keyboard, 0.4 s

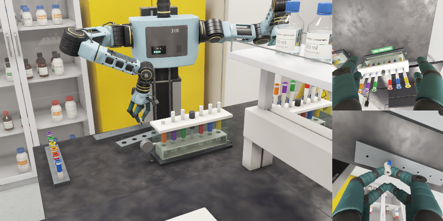R -139 560 1311, -22 97 13, -62 -4 -78, 6, tips 19 -11 129, 19 11 130, -19 4 128, -19 -5 128. L 491 322 1381, 5 97 -26, 98 0 18, 112, tips 19 66 131, 19 -66 131, -19 -66 131, -19 66 131. Base. Camera 615, -1 38 93, 100 3 0

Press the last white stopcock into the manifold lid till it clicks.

R> d6 r41 s23 q16 x6 thumb -1 -1 1 index 0 1 1 middle 0 1 1 ring 0 -1 0
